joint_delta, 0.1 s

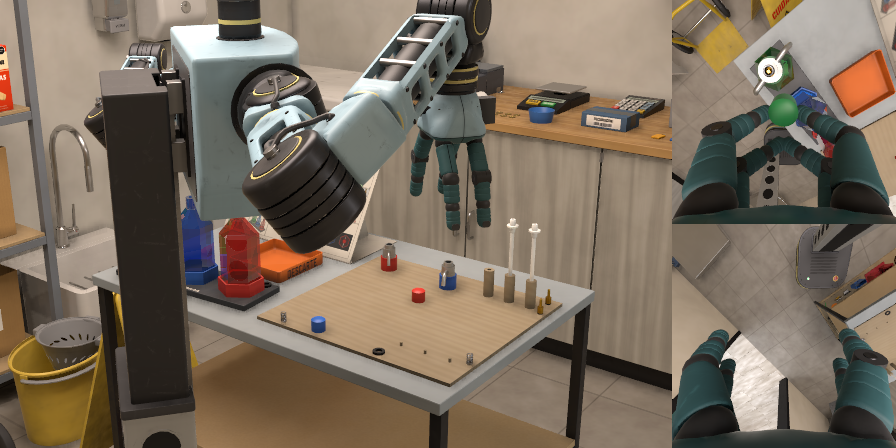R joints 107 104 -70 142 -62 115 134, 240 -339 485, 0 0 -100, 0 100 0, 112, tips 19 -66 131, 19 66 131, -19 66 131, -19 -66 131. L joints -56 26 93 89 57 -102 111, -44 686 288, 1 8 -100, 100 2 1, 21, tips 19 18 130, 19 -19 131, -19 -5 126, -19 5 126. Torso joints 860. Base. Camera -156 -1362 839, 23 92 -33, 97 -25 -1

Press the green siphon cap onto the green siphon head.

R500500500501499500500500i500500500m500500500r500500500 L496520514455487505501485t499469483i500546467m500529478r500471478 B500500500
